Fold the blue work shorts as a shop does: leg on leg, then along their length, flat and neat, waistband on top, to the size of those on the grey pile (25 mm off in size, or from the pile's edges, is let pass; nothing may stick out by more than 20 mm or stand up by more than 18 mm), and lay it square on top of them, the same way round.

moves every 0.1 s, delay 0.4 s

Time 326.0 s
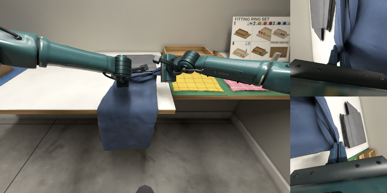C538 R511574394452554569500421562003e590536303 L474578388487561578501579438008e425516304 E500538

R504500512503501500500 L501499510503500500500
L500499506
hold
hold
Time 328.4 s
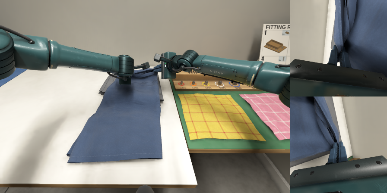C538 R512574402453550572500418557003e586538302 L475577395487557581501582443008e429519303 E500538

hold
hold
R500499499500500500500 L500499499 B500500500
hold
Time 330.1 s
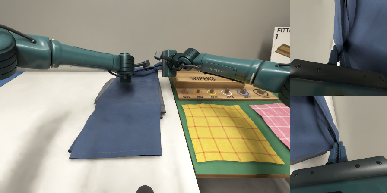C538 R513570404452548574500416554003e586538305 L476575397487555583501584445008e430519306 E500538

R503480510504500500500 L501482510504500500500
R502480509504500500500 L501481510504500500500
R502480509504501500500 L501481510504500500500
R501479508503501500500 L500481509504500500500
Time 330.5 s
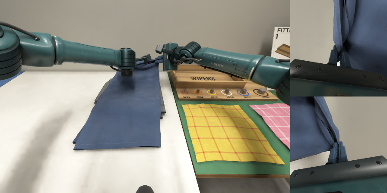C538 R514563409453543577500413549003e584536306 L477568403488549586500587451008e432518306 E500538

R501479508503500500500 L500480509504500500500
R501479508504500500500 L501480509504500501500
R501479508504500500500 L501480508504500500500
R501479507503500500500 L500480508504500500500
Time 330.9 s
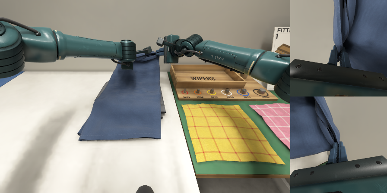C538 R515555413453539579500410544003e582534306 L477560407488545589500589455008e434517306 E500538

R501478506503501500500 L500479508504500500500
R501478505503501500500 L500479507503500500500
R501479505503500500500 L500480506503500500500
R501481504503500500500 L500482505
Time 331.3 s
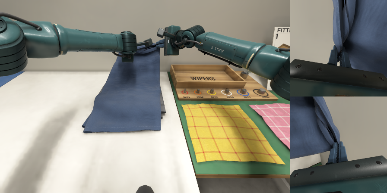C538 R515546416453535581500408540003e579532307 L478552410488540591500591460008e436516306 E500538

R501485503 L500486503502500500500
R500488502 L500489502
R500492502501500500500 L499492502
R501496501 L500495501501500500500
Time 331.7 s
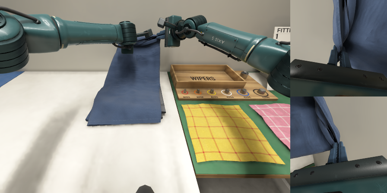C538 R515536418453532582500407536003e577530308 L478543414488536592500593464008e437514306 E500538

hold
L500500500
hold
hold
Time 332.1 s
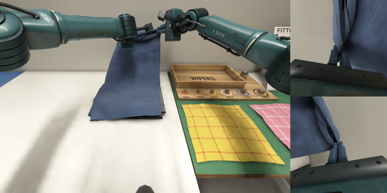C538 R515531419453530583500406535003e575528308 L478538415488535593500594465008e438513305 E500538

hold
hold
hold
hold
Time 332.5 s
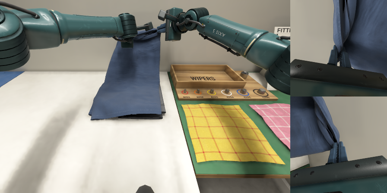C538 R515531419453530583500406534003e575528308 L478538415488534593500594465008e438513305 E500538

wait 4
R500497502501501499500 L499497502501500501500
R501494504 L499494504502500501500
R501489504502500500500 L500490504503500500500
R501486504503500500500 L500487504503500500500
R501484504504500500500 L500485505503500500500
R501484504 L500485505504500500500
R502485504503501500500 L501485505504500500500
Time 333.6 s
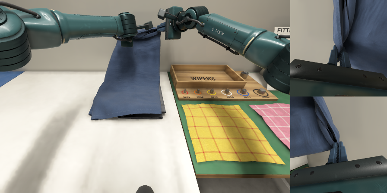C538 R516529420453530583500406533003e574528308 L478537416488533594500594467008e439513305 E500538

R501484504504501500500 L500484504504500500500
R501485504503500500500 L501484504503500500500
R501485504503500500500 L500485504503500500500
R501488503 L501489504503500501500
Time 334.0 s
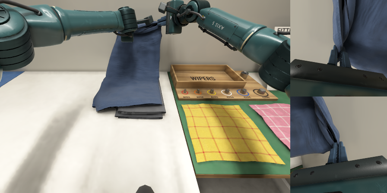C538 R516523422453526584500404530003e571527308 L478531418488529595500596471008e441513305 E500538

R501492502502500500500 L500492503
R501495501 L500496501501500500500
L500498500
hold
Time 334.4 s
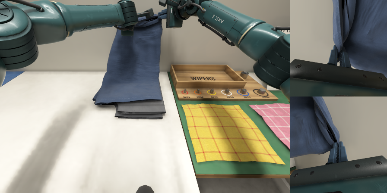C538 R516517423453522585500403525003e568525308 L478524420488525596500597475008e443512305 E500538

hold
hold
R500501497499501500500 L499501498500500500500
R500502494498501500500 L499502495499500500500e497494498
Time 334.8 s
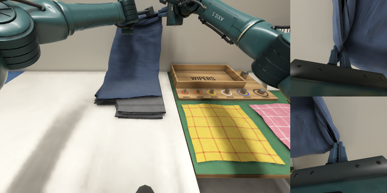C538 R516515423453521586500403524003e567525308 L479523420488524596500597476008e444512305 E500538

R501503491498500500500 L499503492498500500500
R501505488497500501500 L499506489497500500500
R500508484496500500500 L499508487496500500500
R499509481495500500500 L499509485496500500500
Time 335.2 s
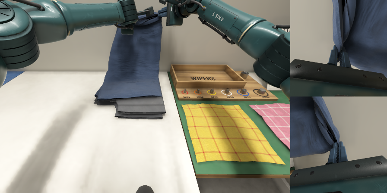C538 R516516423453522586500403525003e567524308 L478523420488525596500597475008e443512305 E500538

R499510479495500500500 L499510483496499500500
R499511478495500500500e521491491 L499511481495499500500
R499512477495500500500 L499512480494500500500
R499511476495500500500 L499512480495500500500
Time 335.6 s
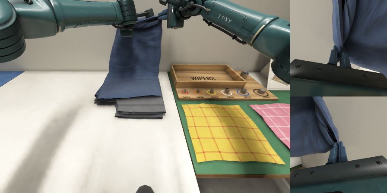C538 R516518417453527584500405530003e575523307 L478526415488529595500595470008e440509303 E500538

R499512476495500500500 L499512481495500500500
R499511476495500500500 L499512481495500500500
R499512477495500500500 L499511481496500500500
R499512477495500500500 L499511481496500500500
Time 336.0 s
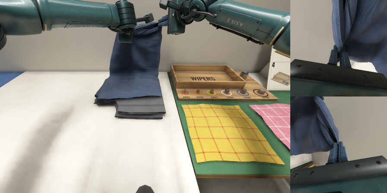C538 R515523407454532582500407537003e584520303 L478531406488536592500593463008e434506302 E500538

R499512478496499500500 L499512482495500500500
R499513478496499500500 L499513482495500500500
R499514478496500500500 L499513482496500500500
R498514478496500500500 L499513482496500500500
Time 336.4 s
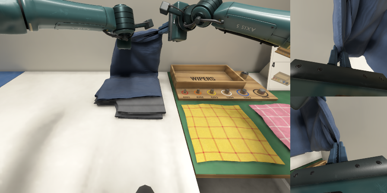C538 R515529397454538580501410544003e591519299 L477537398488542590500591458008e429504300 E500538

R499515479496500500500e509500494 L499514482496499500500
R499516479496500500500e509499493 L499515482496500500500e496497497
R499516479497500500500 L499515483497500500500
R499516480497500500500 L499515483497500500500
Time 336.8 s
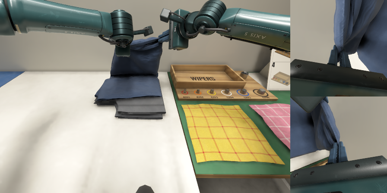C538 R515534387454543578500413549003e596519297 L477542390488548587500588452008e425503298 E500538

R499517481496500500500 L499515485496500501500
R499516483 L499514486
R499514485498499500500 L499512487497499500500
R500511488498499500500 L499510490
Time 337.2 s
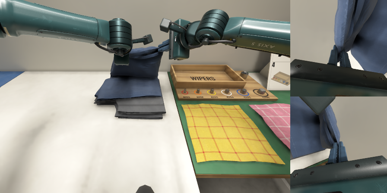C538 R514541378454546575501415553003e601519294 L477549382488552585500585448008e423502297 E500538

R500508491498500500500 L500507493498500500500
R499506494 L500505495
R500503497 L500503497
hold
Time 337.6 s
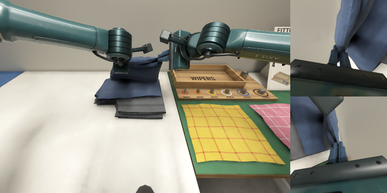C538 R514548371453549573500417556003e604522292 L476554376487555582500583444008e421502297 E500538

hold
hold
R500500500
hold
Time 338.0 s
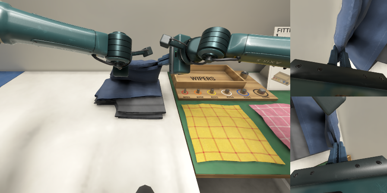C538 R514550369453550573501418557003e605523292 L476556375488556582500582443008e420503297 E500538

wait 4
R500503496499500499500 L500501497499500500500
R500506493498499499500 L500504493498500499500
R500509489 L500507490
R500512486499500500500 L500510488498500500500
R500515484498500500500 L499513486
R500516483497500500500e504503497 L499514485498499500500
R500518482e504504497 L499515485497499500500
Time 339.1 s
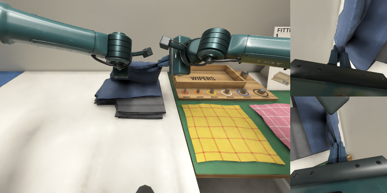C538 R514551368453552572499419558003e605523292 L477557373488557581500582442008e420503296 E500538

R500517483498500500500e505506497 L499515485497500500500
R499518483497500500500e504507498 L499515485497500500500e499500500
R499518483497500500500e503508499 L499515486
R500519484498500500500e505508498 L500515486498500500500
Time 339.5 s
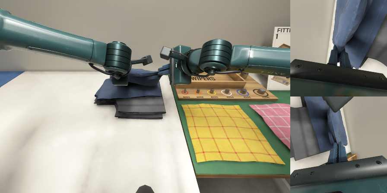C538 R514557361453554570499420560003e607525290 L476562367488559580500580440008e419504297 E500538

R500519485498500500500 L500516486497500500500
R499519485497500500500 L499516487497500500500
R499520485 L500516487
R500519487498500500500 L500515488498500500500
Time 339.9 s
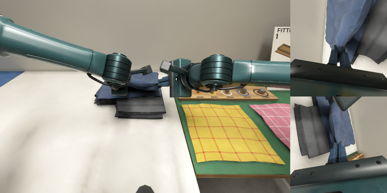C538 R514565354453556568499422563003e609528289 L476569361488562577501578437008e418504297 E500538

R500517488498500500500 L500514489497500500500
R500513491498500500500 L499511492
R500509494 L499507495
L500503497
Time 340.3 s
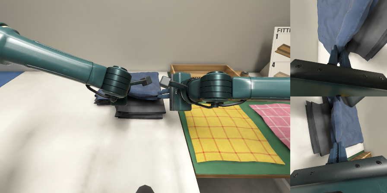C538 R514574347453558567500424565003e611533289 L476576355488565575501576435008e418507298 E500538

hold
hold
R500500500
L500500500499500500500
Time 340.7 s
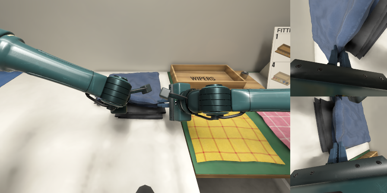C538 R513580343453559565500426567003e611536289 L476581352488566574501574433008e418509299 E500538

R500501500497500500500 L500501500497500501500
R500502500495500500500 L500501501495500501500
R501502500492500500500 L500501500491500500500
R501503500489500500500e498488501 L500502500488500500500
R500503499487500500500 L500502500487500500500
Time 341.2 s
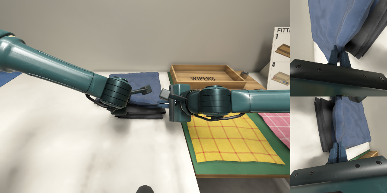C538 R514580343453559565500426567003e611536289 L476581351488567573500574433008e418509299 E500538

R500503499486500500500 L500502499487499500500
R500503500486500500500 L500502499486500500500
R501503500486500500500 L500503499486500500500e502501501
R501503500486500500500 L500503499486500500500
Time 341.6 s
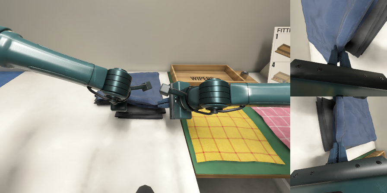C538 R514581343453567558500434575003e610533289 L476582352488575565500565424008e418508299 E500538

R501503499486500500500 L500502499486500500500
R500503499487500500500 L500502500486500500500
R500503499488500500500 L500502500487500500500
R500503499490500499500 L500502499490500500500
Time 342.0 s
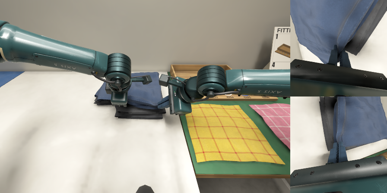C538 R514582343453577543500451587003e608530291 L476583351488587548500549413008e418509299 E500538

R500502500493500499500 L500502499493500500500
R500501500496500500500
L500500500
hold
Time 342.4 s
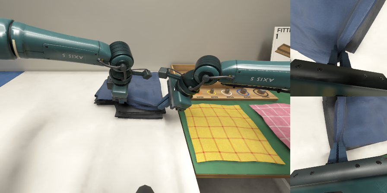C538 R514583343453584527500470595003e606530293 L476583351488595530500530405008e420511301 E500538

hold
R501500499501500500515 L499500500500499500510
R501499499501500500529 L499499499500499500524
R501498498e500495499 L499498498
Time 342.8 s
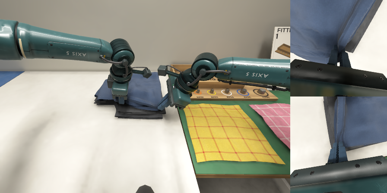C538 R514584343453586521500476597003e604530294 L476584351488596524500524403008e420513302 E500538

R500497498500500500533 L500498498500500500527
R500496497 L500497497
R500496497500500500529 L500496497500500500523
R500494497 L500493497
R500492497500500500515 L500492497500500500509
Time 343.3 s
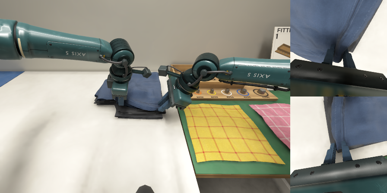C538 R514584342453586522500475597022e605530294 L476583351488596524501524403028e420512301 E500538

R500488495 L500489495
R500485494 L500485494
R500481493 L500481493
R500479492 L500478492
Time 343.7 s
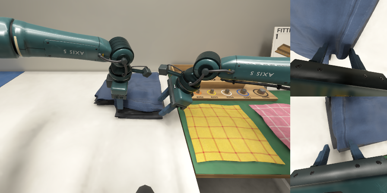C538 R514582341453586522500475597058e605528293 L476582349488596524501524403060e420511301 E500538

R500476490 L500476490
R500477489 L500476490
R500486493 L500486493
R500495498
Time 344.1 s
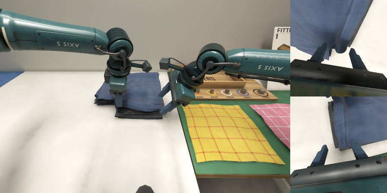C538 R514575339453586522500475597064e606526292 L476575347488596524501524403064e418508299 E500538

hold
hold
R502500499500500499500 L497500500499500498500
R504499499 L494500499499501495497
